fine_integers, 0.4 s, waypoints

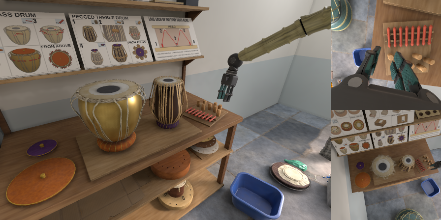R 789 -539 165, 4 19 -98, 96 -29 -2, 38. Base. Camera 347 423 581, 63 -62 -46, -70 -72 1
78851,-53871,16476,-24099,-17870,-2189,3752,0,0,0

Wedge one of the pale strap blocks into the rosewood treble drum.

79732,-57639,14284,-22921,-19212,-2466,3751,-58,-1,8
